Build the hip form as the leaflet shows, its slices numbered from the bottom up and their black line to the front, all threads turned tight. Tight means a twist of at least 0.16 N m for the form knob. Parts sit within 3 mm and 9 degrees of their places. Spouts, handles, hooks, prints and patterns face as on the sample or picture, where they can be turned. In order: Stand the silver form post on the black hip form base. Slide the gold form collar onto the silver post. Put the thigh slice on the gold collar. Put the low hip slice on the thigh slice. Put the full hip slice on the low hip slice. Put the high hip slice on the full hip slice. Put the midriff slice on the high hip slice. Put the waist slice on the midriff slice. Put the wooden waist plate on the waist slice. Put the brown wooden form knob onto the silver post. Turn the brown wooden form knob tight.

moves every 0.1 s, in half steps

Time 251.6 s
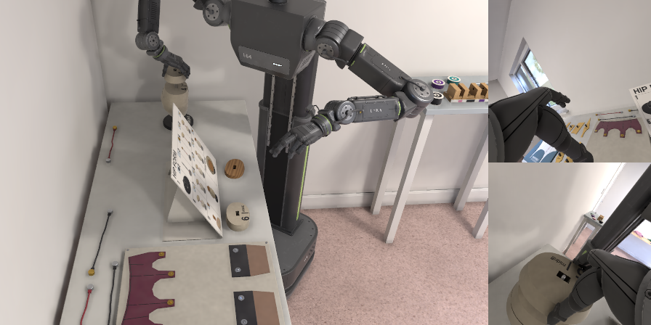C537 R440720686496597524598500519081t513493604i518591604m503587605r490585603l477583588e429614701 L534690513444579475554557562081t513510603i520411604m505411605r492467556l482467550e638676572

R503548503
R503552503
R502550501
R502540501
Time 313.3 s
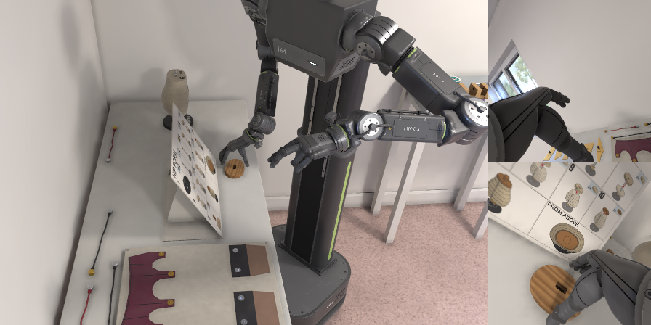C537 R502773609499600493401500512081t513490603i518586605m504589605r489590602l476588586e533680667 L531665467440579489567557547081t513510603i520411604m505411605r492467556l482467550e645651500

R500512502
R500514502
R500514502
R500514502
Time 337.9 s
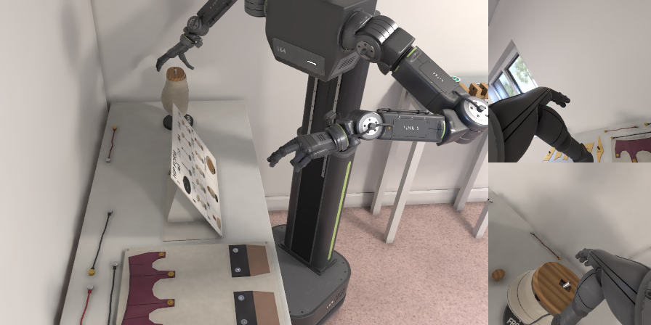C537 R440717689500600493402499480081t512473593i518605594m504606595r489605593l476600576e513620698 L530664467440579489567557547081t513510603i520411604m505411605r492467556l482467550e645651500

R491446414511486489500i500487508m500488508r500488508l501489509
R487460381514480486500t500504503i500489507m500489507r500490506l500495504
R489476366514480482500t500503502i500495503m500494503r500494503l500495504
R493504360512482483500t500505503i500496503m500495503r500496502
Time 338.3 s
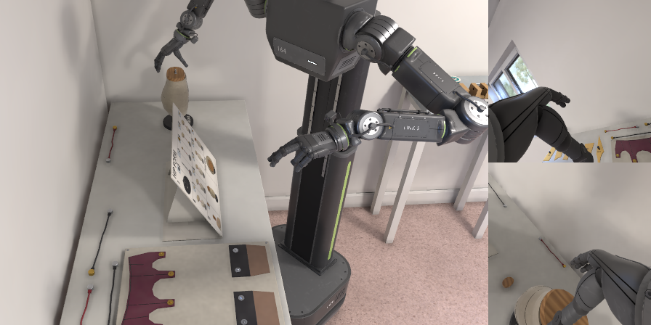C537 R437708673507600501405507471081t512482599i518591603m504592604r489592601l476590584e493600691 L531664467440579489567557547081t513510603i520411604m505411605r492467556l482467550e645651500

R502536369510486485500t500506503
R511574399507496493500t500502501m500499500
R517602432504504500500t500506501i500494502m500496500
R517622464499512508500t500503502i500501500m500499500
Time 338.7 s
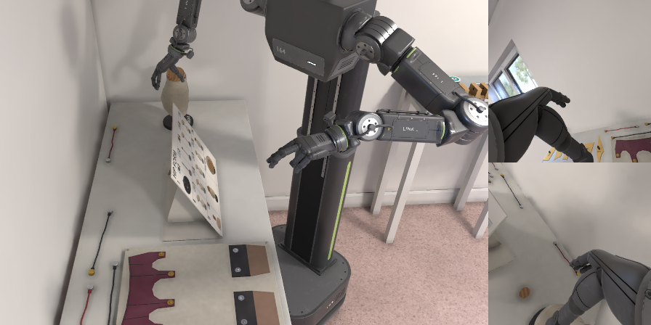C537 R438718654512599506406514468081t512487602i518587605m504590605r489590602l477588586e471602680 L530665467440579489567557547081t513510603i520411604m505411605r492467556l482467550e645651500

R516630484497516512500t500505501i500499500m500498500
R517632492494518513500t500498500i500504499m500501500
R517632494494518513500t501500500
R517626494496516514500
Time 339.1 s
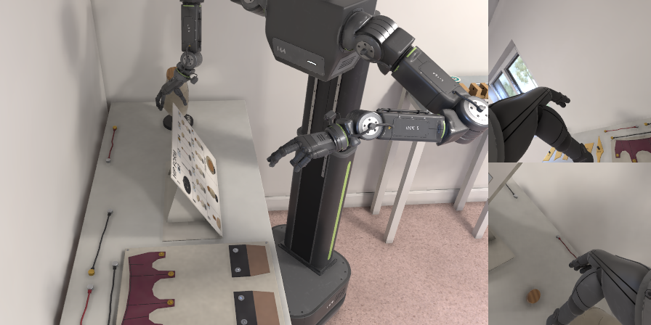C537 R440737652507600503403508476081t512489603i517586605m504589605r489590602l477588586e464623676 L530665467440579489567557547081t513510603i520411604m505411605r492467556l482467550e645651500

R515616496497516512500
R512594500497512510500
R510570501499510508500
R508542501499506506500
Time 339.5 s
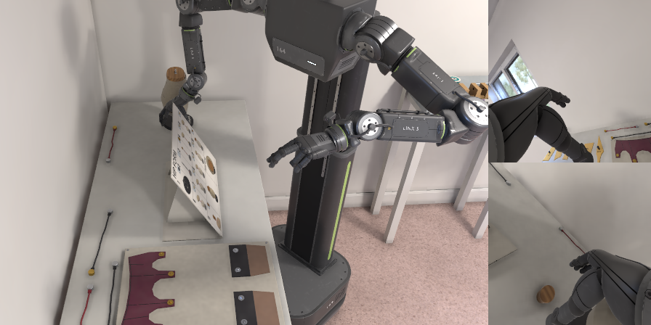C537 R442757651501600500401501484081t513490603i517588605m504589605r489590602l477588586e461640669 L530665467440579489567557547081t513510603i520411604m505411605r492467556l482467550e645651500

hold
hold
hold
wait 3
R501498504
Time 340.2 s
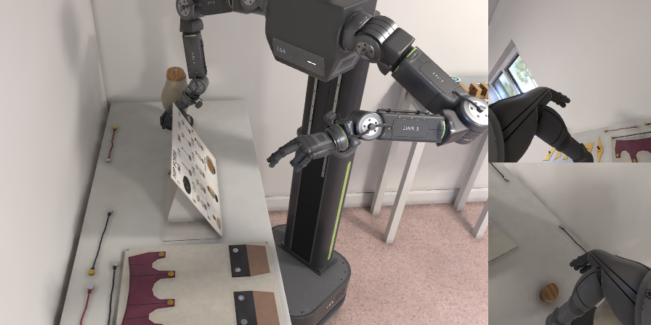C537 R442760651499600500401499486081t513490603i517588605m504589605r489590602l477588586e462643668 L530665467440579489567557547081t513510603i520411604m505411605r492467556l482467550e645651500

hold
hold
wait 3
Rr500498500
Ri501501499r500479500l500492504
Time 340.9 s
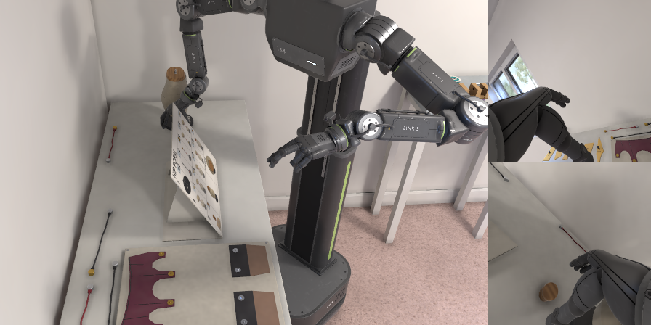C537 R442759652499600500401499486081t513490603i517588605m504589605r489590602l477588586e462643668 L530665467440579489567557547081t513510603i520411604m505411605r492467556l482467550e645651500

Ri502501499m501501500r501453487l503466504
Rr502450465l506448486
Ri502503499m501500500r502467457l505456465
Rm501500500r502488469l503478463
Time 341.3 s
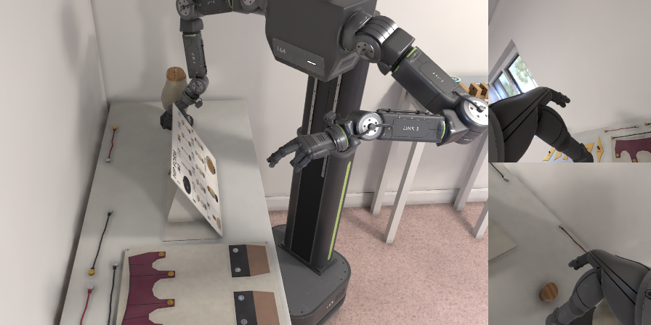C537 R442759652499600500401499486081t513490603i519586605m505590605r491536571l482536575e462643668 L530665467440579489567557547081t513510603i520411604m505411605r492467556l482467550e645651500

Rl501496476
hold
Rr500500496
R500506500t499511501i500495500m500495500
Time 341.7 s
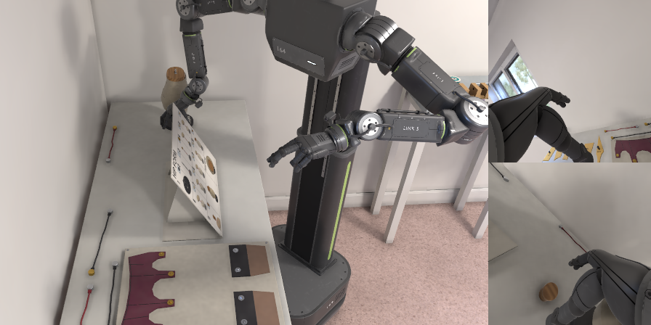C537 R442759652499600500401499486081t513490603i520588605m505590605r492533558l483532551e462643668 L530665467440579489567557547081t513510603i520411604m505411605r492467556l482467550e645651500

R500522500t499517501i500489500m500489500l500501499
R500536500t500517501i500489500m500488500
R502542500t500513501m500488500
R502536500500500498500t500506500i500493499m500488500
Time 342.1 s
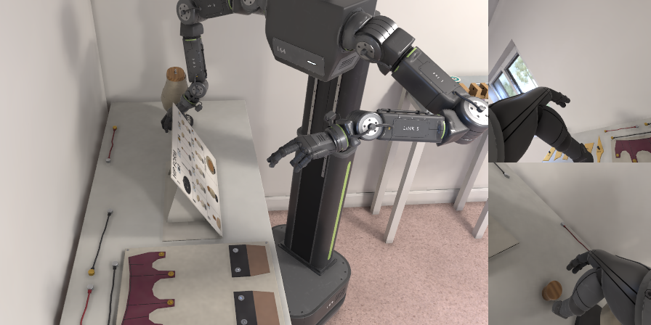C537 R442764652499600500401499486056t513507604i520575605m505577605r492534556l482533550e462648666 L530665467440579489567557547081t513510603i520411604m505411605r492467556l482467550e645651500

R502522500i500499500m500499500
R502510500t500508499i500496500m500498500r500500499l500500499
Rt500501500i500496500m500496500r499500500l500499500
Rt500503500i500497500m500496500
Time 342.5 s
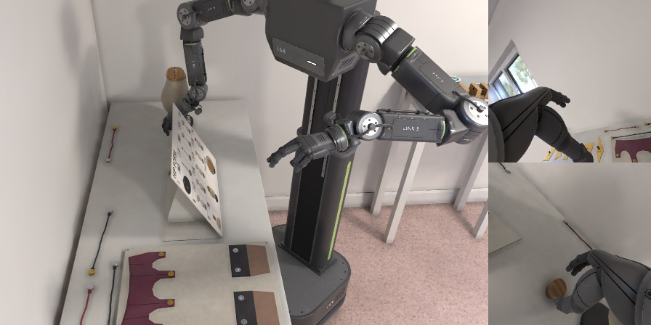C537 R442767651500600500401500485045t512514604i520571605m505572605r492534555l482533549e463650665 L530665467440579489567557547081t513510603i520411604m505411605r492467556l482467550e645651500

Rt501509499i500494500m500493499r500501498l500500499
Rt500499500i500499500m500499500r501500500l500501500
Rt500496500i500499500m500499500r500500501
Rl500500501
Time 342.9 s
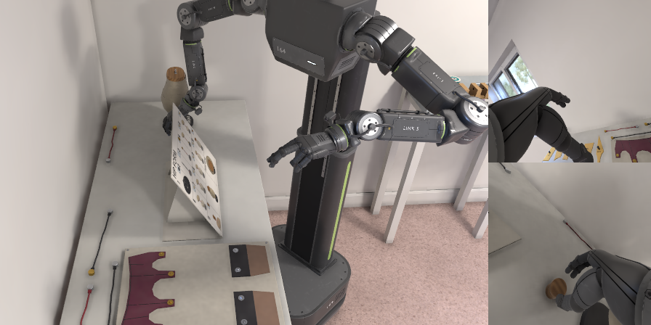C537 R442767651500600500401500485040t513515604i520568605m505567605r492534555l482533549e463650665 L530665467440579489567557547081t513510603i520411604m505411605r492467556l482467550e645651500

hold
hold
R500502500
R500506500500500502500
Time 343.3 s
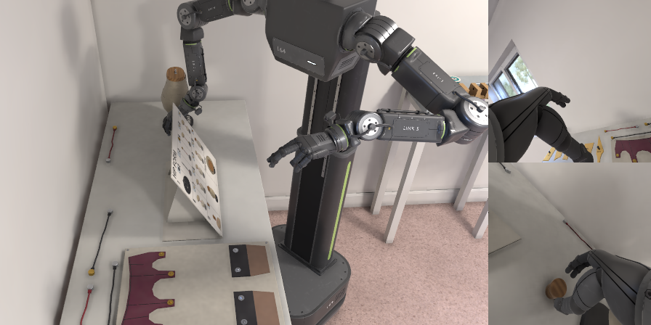C537 R442767651500600500401500485044t512511604i520568605m505567605r491534556l482533550e463650665 L530665467440579489567557547081t513510603i520411604m505411605r492467556l482467550e645651500

R502510500
R502512500
R502514500
R502514500
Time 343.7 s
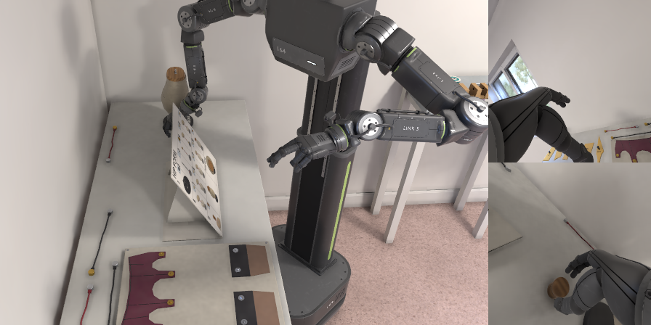C537 R442770651500600500401500485044t512511604i520568605m505567605r491534556l482533550e463652664 L530665467440579489567557547081t513510603i520411604m505411605r492467556l482467550e645651500

R502514500
R500514500
R502514500
R500514502
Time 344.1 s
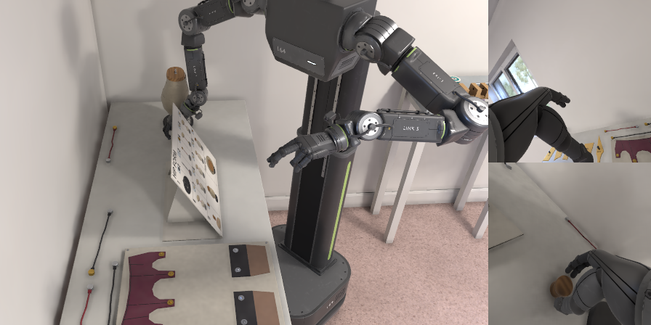C537 R442772651500600500401500485044t512511604i520568605m505567605r491534556l482533550e464655663 L530665467440579489567557547081t513510603i520411604m505411605r492467556l482467550e645651500

R502510502
hold
hold
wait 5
Rt500505500i500496500m500496500
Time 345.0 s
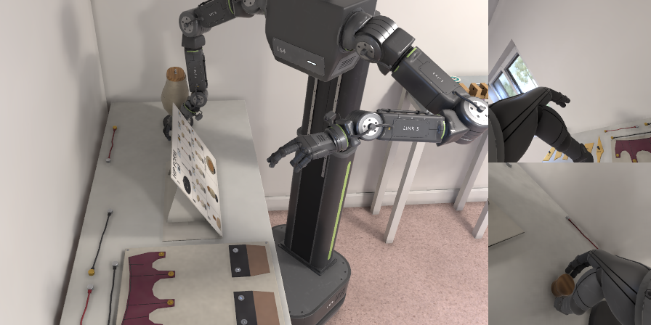C537 R442773651500600500401500485044t512511604i520568605m505567605r491534556l482533550e464656663 L530665467440579489567557547081t513510603i520411604m505411605r492467556l482467550e645651500

Ri500495500m500495500
Rt500505500i500495500
Rt500504500i500495500m500495500
Rt500503500i500495500m500496500
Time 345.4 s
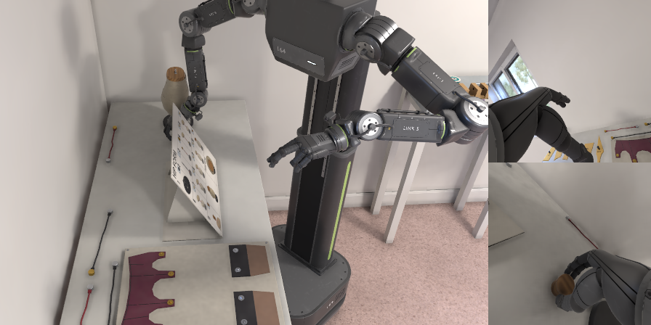C537 R442773651500600500401500485033t513516604i520562605m505562605r491534556l482533550e464656663 L530665467440579489567557547081t513510603i520411604m505411605r492467556l482467550e645651500

Rt500503500i500495500m500495500
Rt500499500i500499500m500495500
Rm500495500
Rt501507499i500496499m500498499r500500499
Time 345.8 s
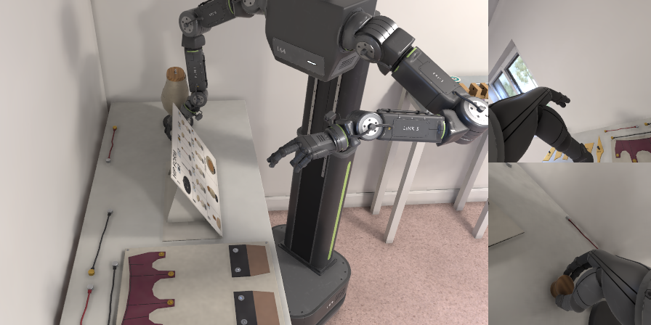C537 R442773651500600500401500485031t513515604i520560605m505557605r491534556l482533550e464656663 L530665467440579489567557547081t513510603i520411604m505411605r492467556l482467550e645651500

Rt501516497i499492498m500496498r500500497l501500498
Rm500497498
Rm500496498
Rt501514497m500495498r500500498l501500498
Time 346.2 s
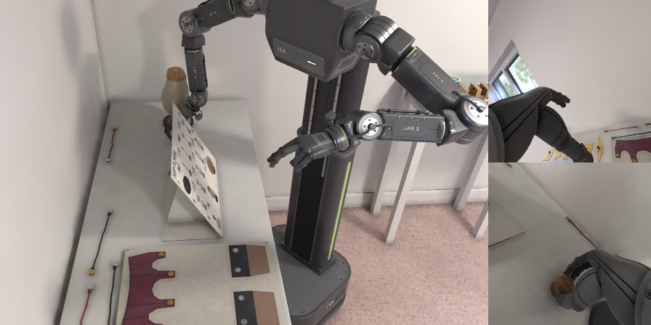C537 R442773651500600500401500485027t512518604i520558605m505558605r491533553l482533548e464656663 L530665467440579489567557547081t513510603i520411604m505411605r492467556l482467550e645651500

Ri499492498m500494498r500500498
Rt502515497r500500498l500500498
Rr500500498l500500498
Rr500500498
Rt502516496r500500498l500500498
Ri499491498m500494498r500501498
Rm500493498l500501498
Rt502517496
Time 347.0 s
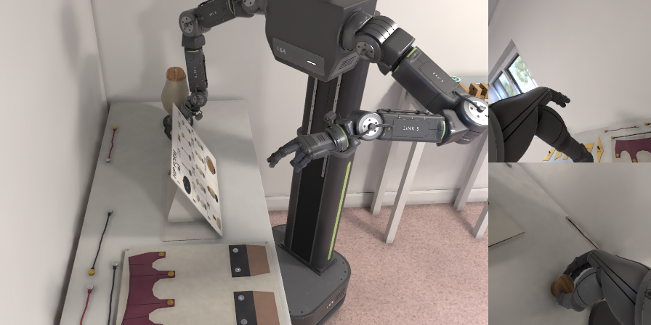C537 R442773651500600500401500485027t512519604i520558605m505558605r492534549l482534544e464656663 L530665467440579489567557547081t513510603i520411604m505411605r492467556l482467550e645651500

Rr500501499
Rt502518495l500501499
hold
Ri499490497m499492497r500501499
Rt502518495
Rt502519495i498489497
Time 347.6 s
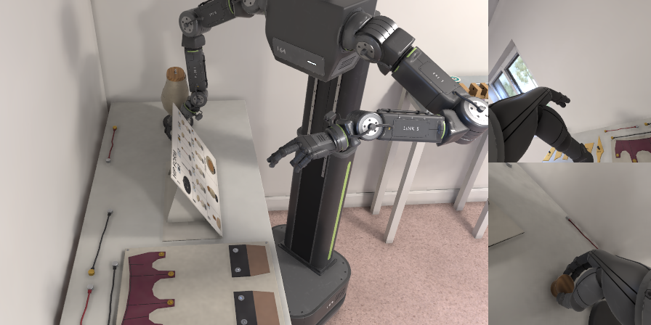C537 R442773651500600500401500485026t512519604i521558605m505558605r492535547l482535542e464656663 L530665467440579489567557547081t513510603i520411604m505411605r492467556l482467550e645651500

Rr500501500
hold
hold
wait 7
R500476500
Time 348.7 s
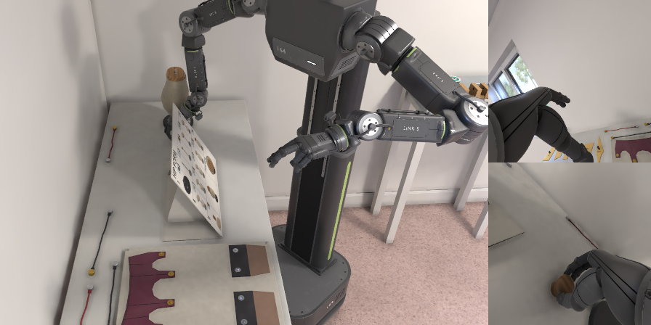C537 R442773651500600500401500485027t512519604i520559605m504558605r492536547l482535542e464656663 L530665467440579489567557547081t513510603i520411604m505411605r492467556l482467550e645651500

R500450500
R500424500502498500500
R499412496502494500500
R490404483506484497500
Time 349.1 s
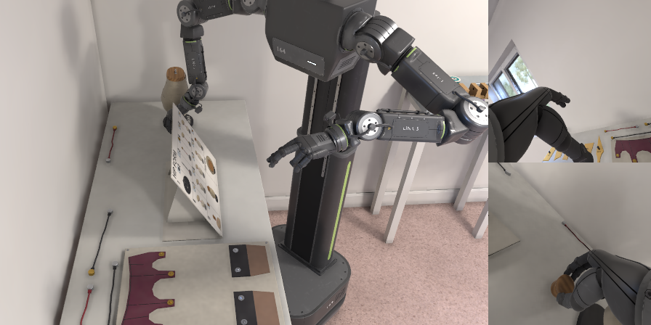C537 R442763651500600501401500485026t512519604i520559605m504558605r492536547l482535542e462647667 L530665467440579489567557547081t513510603i520411604m505411605r492467556l482467550e645651500

R480400469513472496500
R471400458517462494500
R467402456519458492500
R469404460517454492500
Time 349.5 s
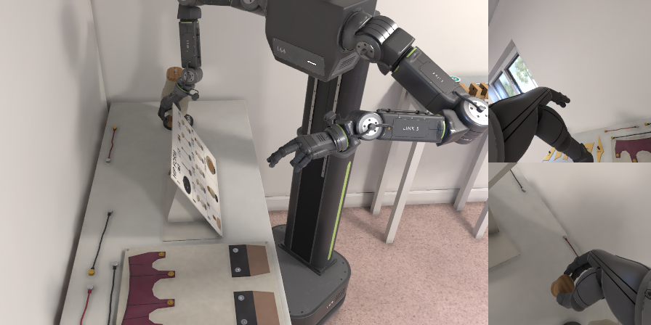C537 R438749647501600509405504470026t512519604i520559605m504558605r492536547l482535542e461631672 L530665467440579489567557547081t513510603i520411604m505411605r492467556l482467550e645651500

R471404470515454492500
R480402496511452493500
R487400523507450495500
R495404558498452498500
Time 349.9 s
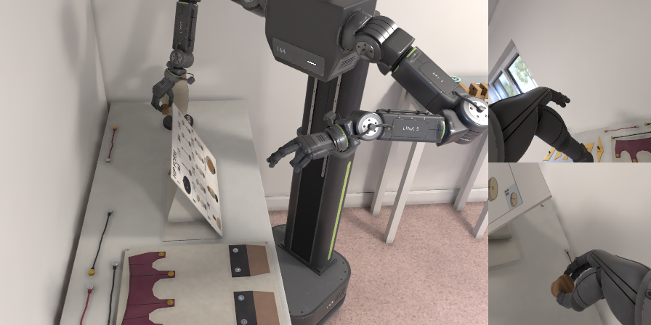C537 R434731644502598518418512444026t512519604i520559605m504558605r492536547l482535542e465617677 L530665467440579489567557547081t513510603i520411604m505411605r492467556l482467550e645651500

R503410585494454497500
R511424602490462497500
R521442605491470495500e662518593
R528456602489474495500e659548578
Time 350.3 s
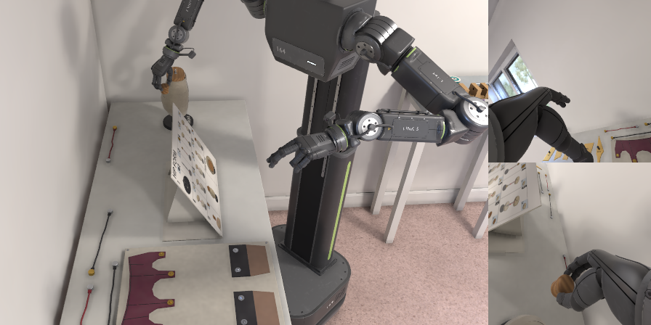C537 R433717658498599515434510426026t512519604i520559605m504558605r492536547l482535542e484609690 L530665467440579489567557547081t513510603i520411604m505411605r492467556l482467550e645651500

R527454604487472494500e648564557
R524444612484468496500e622560537
R524440616482466496500
R522444612484468496500t501519495
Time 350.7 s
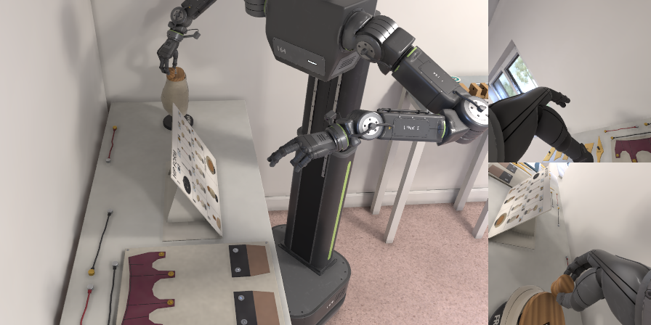C537 R437708676499600506448505415026t512519604i520559605m504558605r492536547l482535542e506618697 L530664467440579489567557547081t513510603i520411604m505411605r492467556l482467550e645651500

R517462591486474498500
R510484566490482499500
R503498537
hold
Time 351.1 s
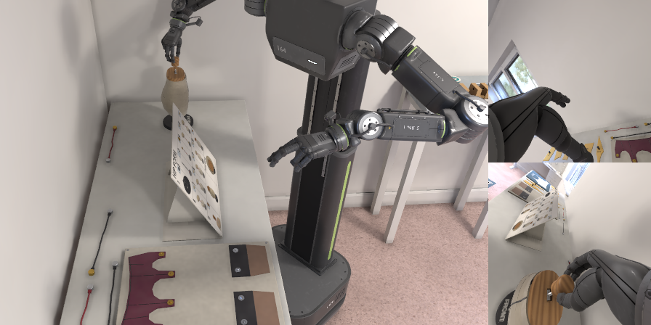C537 R440704689499600499459499409026t512519604i520559605m504558605r492536547l482535542e509623698 L530665467440579489567557547081t513510603i520411604m505411605r492467556l482467550e645651500

hold
hold
hold
hold
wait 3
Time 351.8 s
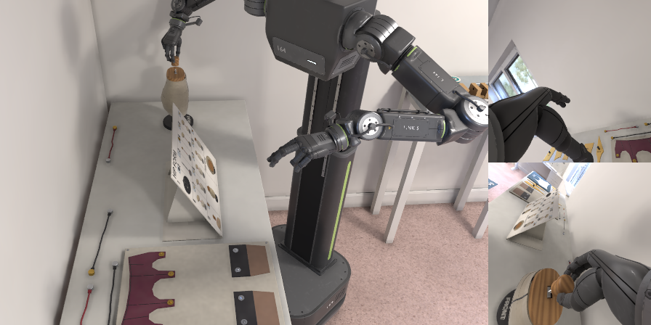C537 R440704689500600499459499409026t512519604i520559605m504558605r492536547l482535542e508623698 L530665467440579489567557547081t513510603i520411604m505411605r492467556l482467550e645651500

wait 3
R502500498
R502504498
R502508498
R500510498502498500500
R500512498
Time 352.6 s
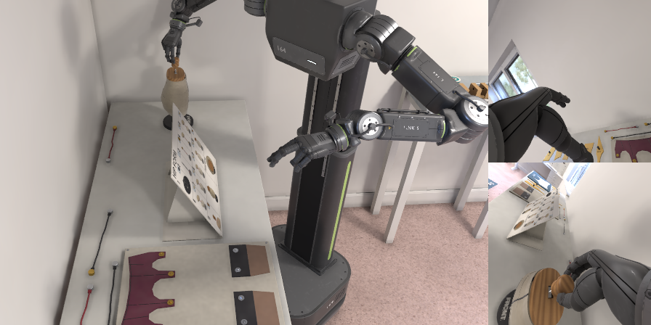C537 R440705689500600500459500409026t512519604i520559605m504558605r492536547l482535542e508624697 L530665467440579489567557547081t513510603i520411604m505411605r492467556l482467550e645651500

R502514496
R502514496
R500514498
R500514498
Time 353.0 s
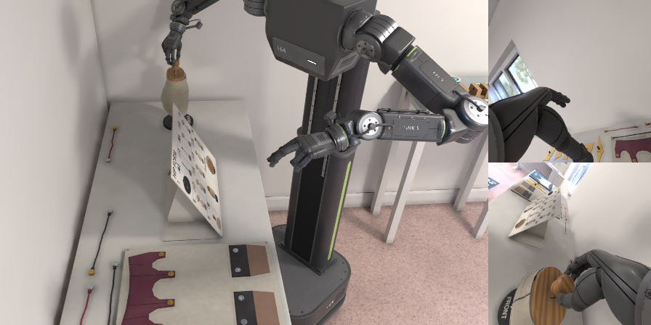C537 R440708689500600500460500408026t512519604i520559605m504558605r492536547l482535542e507625697 L530665467440579489567557547081t513510603i520411604m505411605r492467556l482467550e645651500

R500514500
R502514500
R500514500
R502514498
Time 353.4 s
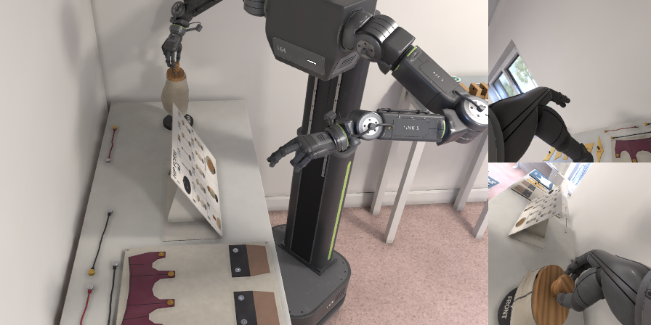C537 R440710689500600500460500408026t512519604i520559605m504558605r492536547l482535542e506626697 L530665467440579489567557547081t513510603i520411604m505411605r492467556l482467550e645651500

R502514498e498516500
R502512500
R502498500
hold
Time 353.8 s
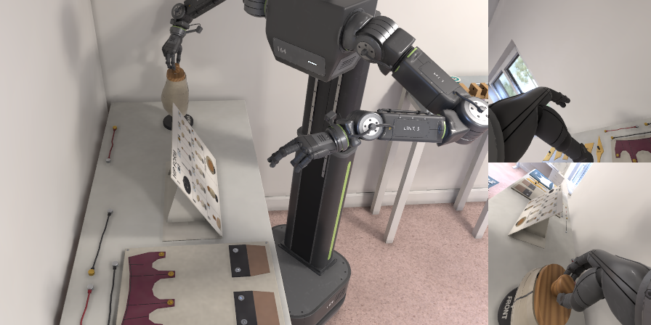C537 R440711689500600500460500408026t512519604i520558605m504557604r492536547l482535542e506628697 L531665467440579489567557547081t513510603i520411604m505411605r492467556l482467550e645651500

hold
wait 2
Rt502519494m501493498
hold
R500500498500502500500t502520494
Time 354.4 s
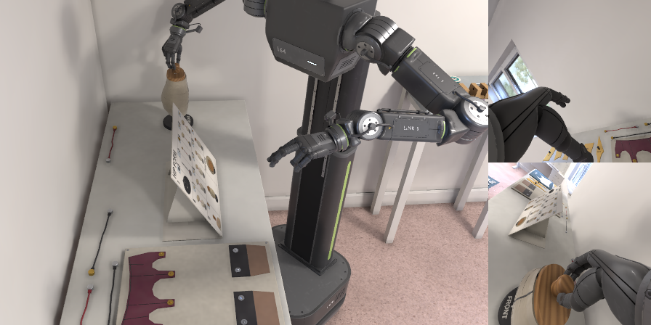C537 R440711689500600500460500408026t512519604i520558605m505558605r492536547l482535542e506627697 L530665467440579489567557547081t513510603i520411604m505411605r492467556l482467550e645651500

R500500500500526498500i499488497
R500500500500560498500m500492497
R502500500500594500500t503521494
R502500498500616500500i498489497
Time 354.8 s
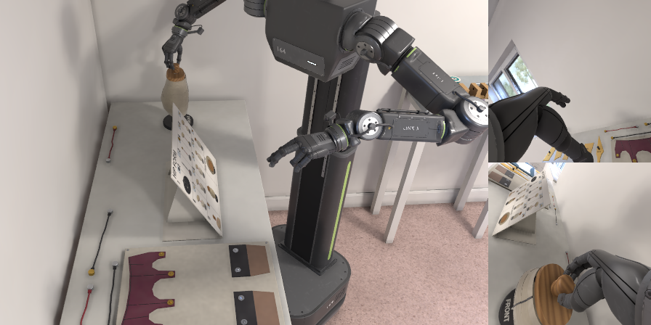C537 R440711689501600500437501422026t510519604i520558605m506558605r492536547l482535542e510624698 L530665467440579489567557547081t513510603i520411604m505411605r492467556l482467550e645651500

R502500498500630500500
R500498498500634502500
R498498500500636502500
R500500500500638502500
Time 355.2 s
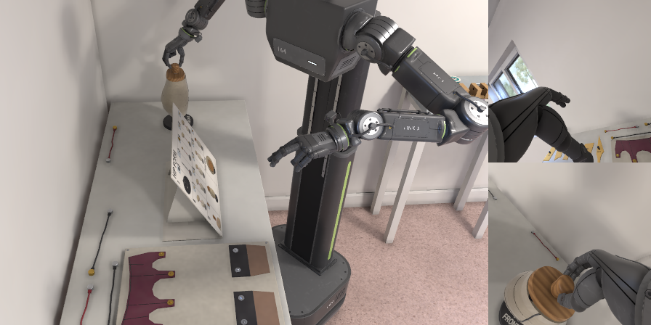C537 R439711688500600499401500485026t511519604i520558605m506558605r492536547l482535542e506609696 L531664467440579489567557547081t513510603i520411604m505411605r492467556l482467550e645651500

R504500500500638500500t505521494
R508502501502638498500
R510502501502638498500
R508502501502638496500
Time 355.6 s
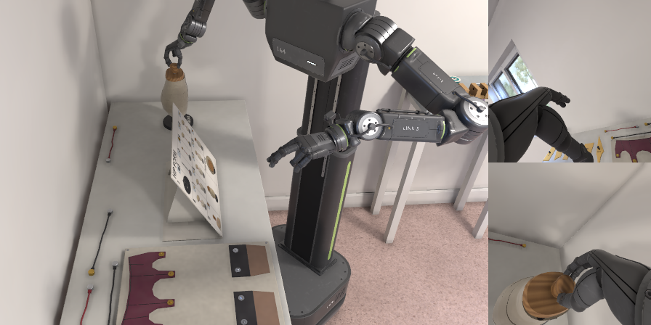C537 R439711689499600499420500560026t511519604i520558605m506558605r492536547l482535542e490602691 L530665467440579489567557547081t513510603i520411604m505411605r492467556l482467550e645651500

R508502501500636498500
R506500499500636498500
R504500497500636498500
R502500496500638498500
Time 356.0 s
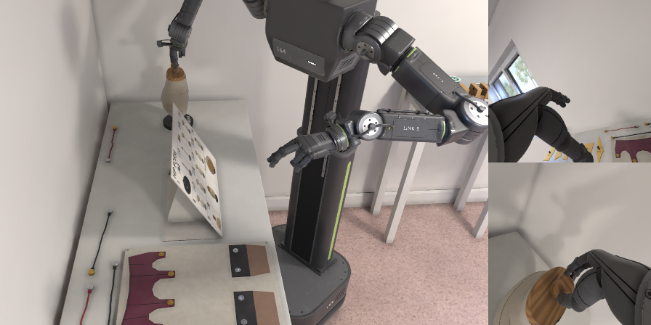C537 R440711689499600500485500599026t512519604i520558605m506558605r492536547l482535542e482607688 L530665467440579489567557547081t513510603i520411604m505411605r492467556l482467550e645651500

R502500496498638498500t505521494
R500500496498636498500e445526469
R500498496498630500500e442512463
R500500496500622500500e446504461
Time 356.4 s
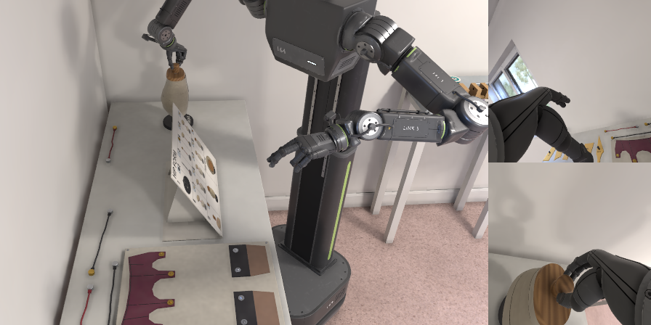C537 R440711689500600500558500581026t512519604i520558605m506558605r492536547l482535542e473611684 L530665467440579489567557547081t513510603i520411604m505411605r492467556l482467550e645651500

R499500496500590500500
R498500498500552500500
hold
R502498500
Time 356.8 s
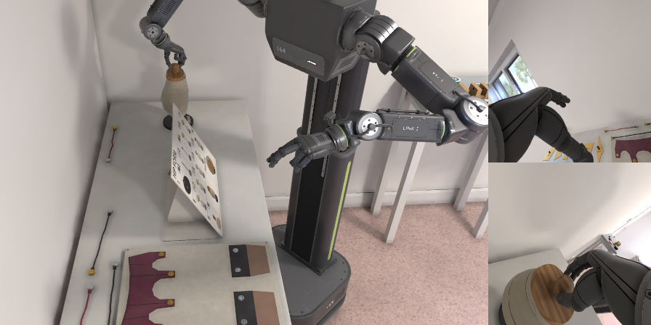C537 R440711689500600500585500552026t513519604i520558605m506558605r492536547l482535542e469612680 L530665467440579489567557547081t513510603i520411604m505411605r492467556l482467550e645651500

hold
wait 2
R502500502t502511498i499494499m500496499
R502500502500498500500t500499500i500499500m500499500
Ri500501500m500501500
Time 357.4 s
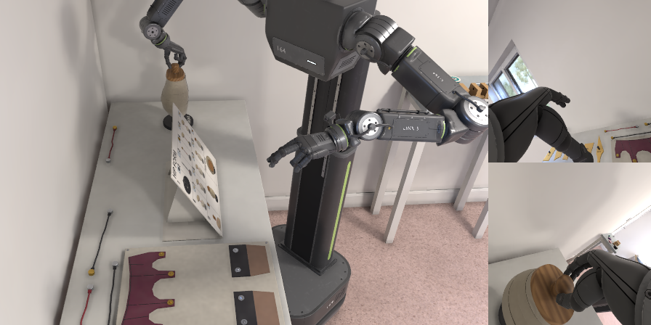C537 R440711689500600500585500552029t512517604i520559605m506558605r492536547l482535542e469612680 L530665467440579489567557547081t513510603i520411604m505411605r492467556l482467550e645651500

R502500502500490500500t500499500i500502500m500502500
R502502502500462500500t500499500i500503500m500503500
R502500502500428500500t500498500i500503500m500503500
R502500500500398502500t500495500i500505500m500507500r500498502l500499503
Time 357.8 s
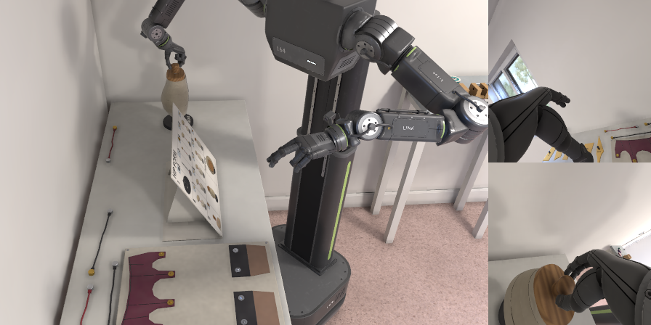C537 R440712689500600500570500572034t512515604i520562605m506561605r492536547l482535543e469611680 L530665467440579489567557547081t513510603i520411604m505411605r492467556l482467550e645651500

R502498500500380502500t500496500m500505500r500498503
R502498498498370500500r500498506l501499505
R502498498500366500500l501499503
R502498498500366500500i500501500l500500501
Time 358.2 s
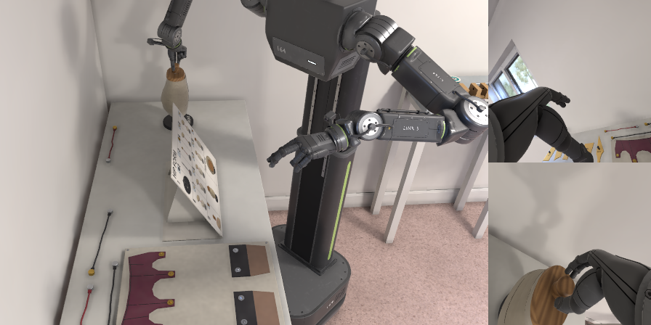C537 R439712689500600500503500600041t512512604i520565605m506566605r492534553l482533547e473604682 L530665467440579489567557547081t513510603i520411604m505411605r492467556l482467550e645651500

R502498498500366500500r500500502l500500501
R502498498500366500500t500501500r500500502l500499502
R502498498498366500500
R504498499498366500500l500500501e551484527
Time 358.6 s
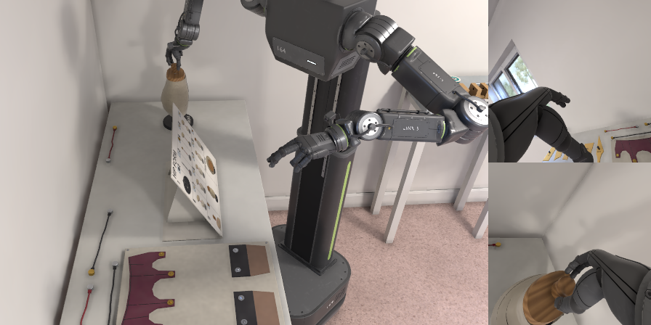C537 R439712689500600500432500573041t512512604i520566605m506566605r492534555l482532549e476598682 L530665467440579489567557547081t513510603i520411604m505411605r492467556l482467550e645651500

R504498499498366500500l500500501e581500546
R504498500500368500500
R506498501500370500500
R507500505502378500500
